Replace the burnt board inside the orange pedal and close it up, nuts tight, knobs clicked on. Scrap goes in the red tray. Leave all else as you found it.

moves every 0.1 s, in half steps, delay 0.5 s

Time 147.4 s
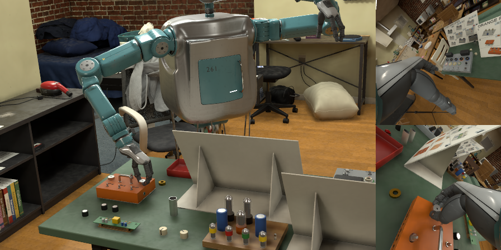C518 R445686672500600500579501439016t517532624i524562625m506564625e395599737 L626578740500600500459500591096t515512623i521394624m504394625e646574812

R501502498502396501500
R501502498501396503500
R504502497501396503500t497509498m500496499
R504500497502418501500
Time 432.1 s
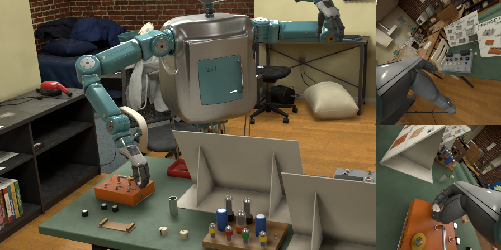C518 R444686668500600501548501412017t513531624i524562625m506564625e395600737 L626578740500600500459500591096t515512623i521394624m504394625e645582803

Rt506514496i499496498m499490496
R496500500501504503500
R496500500501522503500
R498500499500540500500
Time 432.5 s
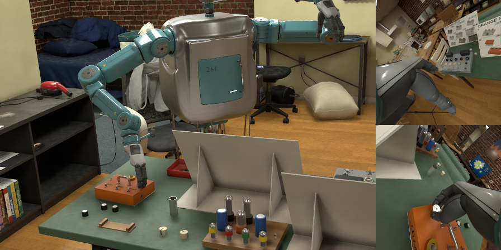C518 R444686667500600500518500402016t514532624i524561625m507564625e396609743 L626578740500600500459500591096t515512623i521394624m504394625e645582803

R500500500500548500500
R500500500500546500500t504513496i498493498m500492497
R500500500500528500500
hold
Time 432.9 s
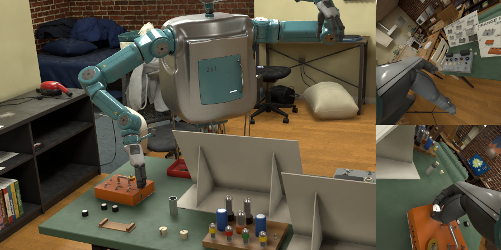C518 R443686667499600500514500401016t515532624i524562625m506564625e397611744 L626578740500600500459500591096t515512623i521394624m504394625e645582803

hold
R500500500500522500500
R500500500500542500500
R499500502500548500500
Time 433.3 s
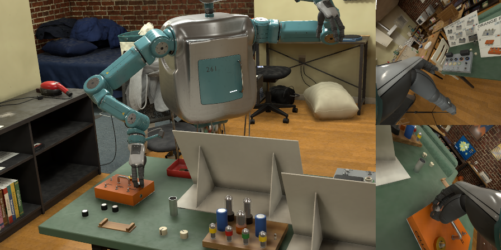C518 R444686667500600500482500402016t514532624i524563625m506563625e402621746 L626578740500600500459500591096t515512623i521394624m504394625e645582803

R499500502499546502500t507514496
R499500502499530502500
hold
hold
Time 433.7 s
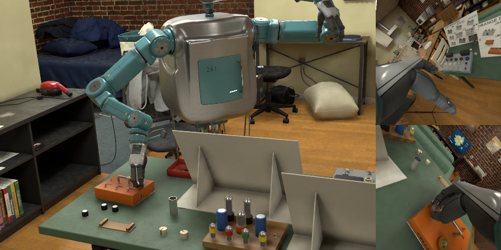C518 R444686667500600500471500404016t514532624i524562625m506563625e405626747 L626578740500600500459500591096t515512623i521394624m504394625e645582803

Rt506510497i499494498m500495498
R503500499500498500500t502503499i500498499m500498499
R503498499501500498500t500499500i500501500m500501500
Rt500499500m500501500
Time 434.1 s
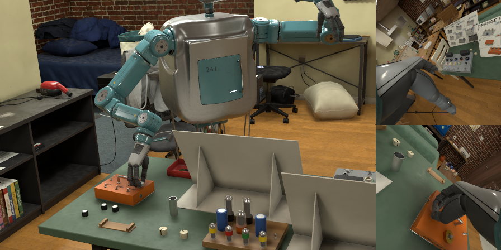C518 R443686668499600500447499415016t513532624i524563625m506562625e411631746 L626578740500600500459500591096t515512623i521394624m504394625e645582803

R500490500500502500500t501498500i500502500m500502500
R500480500t501498500i500502500m500502500
R500468500t501494500i500506500m500506500e490486490
R500462500t501494500i500505500
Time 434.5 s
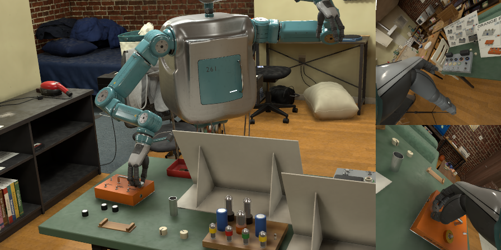C518 R443686668499600500448499415017t513531624i524564625m506563625e411631746 L626578740500600500459500591096t515512623i521394624m504394625e645582803

R500474500i500503500
R500490500t501498500
hold
hold
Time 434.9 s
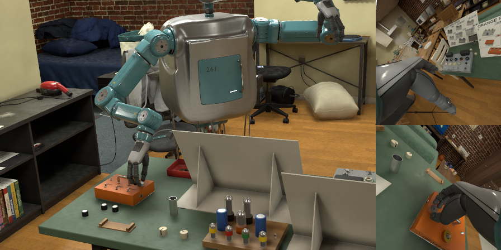C518 R444682668500600500447500415024t513528624i524567625m506566625e410630745 L626578740500600500459500591096t515512623i521394624m504394625e645582803

hold
Re517524514
Rt501500500e538548527
Re551556532
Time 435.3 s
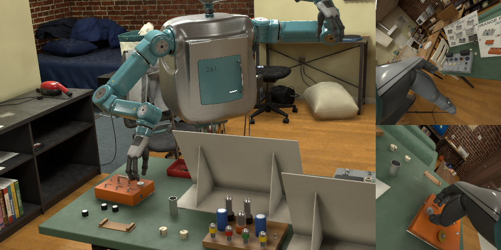C518 R444679667500600500447500415032t514524624i524570625m506570625e409629744 L626578740500600500459500591096t515512623i521394624m504394625e645582803

R500500500e556554531
Re561550526
Re566548525
Re570542522
Re574538520
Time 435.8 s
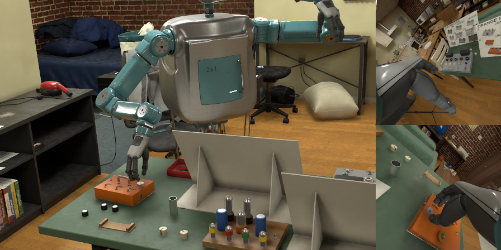C518 R444679667500600500447500415032t514524624i524570625m506570625e412634747 L626578740500600500459500591096t515512623i521394624m504394625e645582803

Re570530513
hold
R500500500e517506502
hold
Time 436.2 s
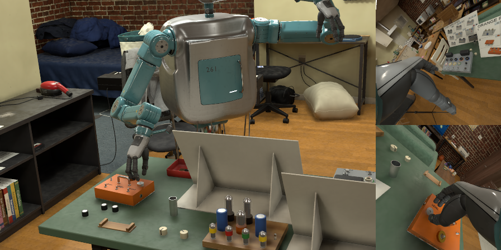C518 R444679667500600500447500415032t515524624i524570625m506570625e429647754 L626578740500600500459500591096t515512623i521394624m504394625e645582803

hold
R493486510500488500500
R483476523500474500500
R469480545500450500500
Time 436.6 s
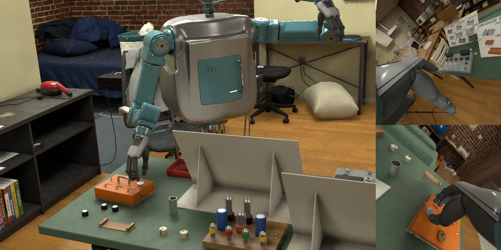C518 R444679667500600500447500415032t515524624i524570625m506570625e439651756 L626578740500600500459500591096t515512623i521394624m504394625e645582803

R458492561502430501500
R449498573502416501500
R447500576501412498500
R446498578501410498500e399398573
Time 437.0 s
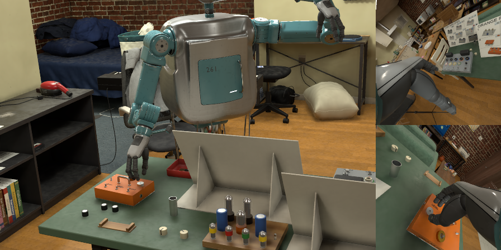C518 R443677669500600500452500412032t515524624i524570625m506570625e435650759 L626578740500600500459500591096t515512623i521394624m504394625e645582803

R446498578501410498500e417398553
R445500575501410498500e438410535
R445500572501412498500e459434516
R449508568501418498500
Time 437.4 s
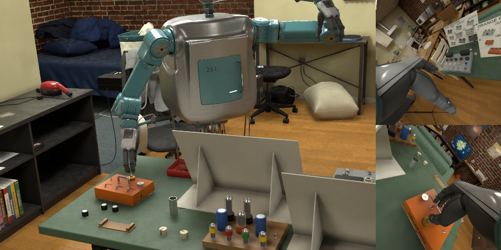C518 R433675682498600501503501400032t515524624i524570625m506570625e412636777 L626578740500600500459500591096t515512623i521394624m504394625e645582803

R457520558501430498500
R472538539503452499500
R484554521502474501500
R493552510
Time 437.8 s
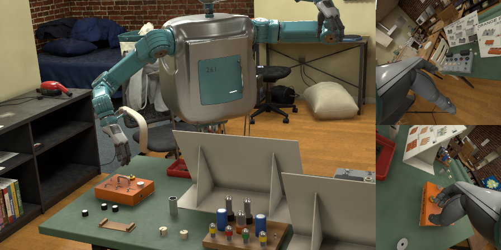C518 R422675699499600500564501423032t515524624i524570625m506570625e399618786 L626578740500600500459500591096t515512623i521394624m504394625e645582803

R498542504
R501524503
hold
R500500500
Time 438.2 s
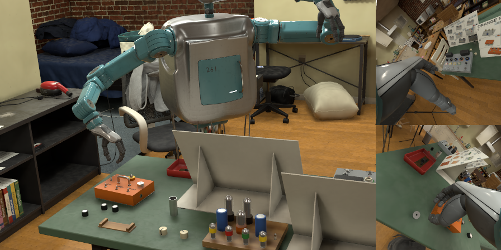C518 R414681709499600500591500458032t515524624i524570625m506570625e397617784 L626578740500600500459500591096t515512623i521394624m504394625e645582803

hold
hold
hold
hold
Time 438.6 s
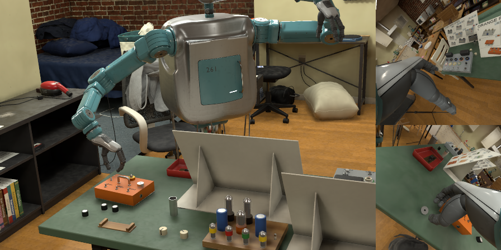C518 R414688710499600500592501460032t515524624i524570625m506570625e398619783 L626578740500600500459500591096t515512623i521394624m504394625e645582803

R503514511
R506528519
R504532518
R502530513
R502528505
R502524501
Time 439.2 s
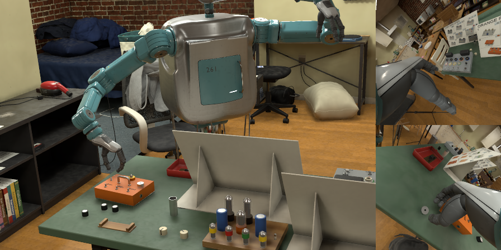C518 R414689711499600500592501460032t515524624i524570625m506570625e399619784 L626578740500600500459500591096t515512623i521394624m504394625e645582803

R500514500
hold
R500500500
hold
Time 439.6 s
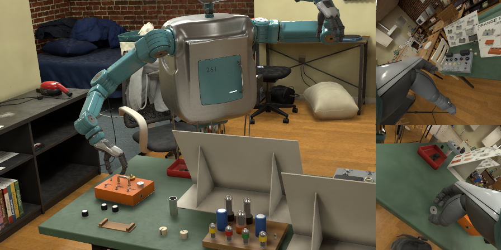C518 R415695713499600500592501460032t515524624i524570625m506570625e401622785 L626578740500600500459500591096t515512623i521394624m504394625e645582803

Rt500502501i500498501m500497500
Rt500507501i500493501m500495500
Rt500509500i500490500m500495500
Rt500506500i500493500m500495500
Rt500504500i500496500m500495500
Rt500503499i499498499m500498499
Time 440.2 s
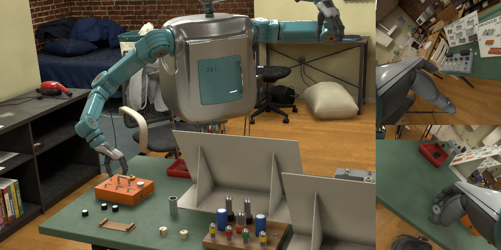C518 R415697713499600500591501460032t515524624i524570625m506570625e401623785 L626578740500600500459500591096t515512623i521394624m504394625e645582803

Rt501510497i499495498m500497498
Rt501512496i499495498m500496498
hold
R500494500i499494498m500494498
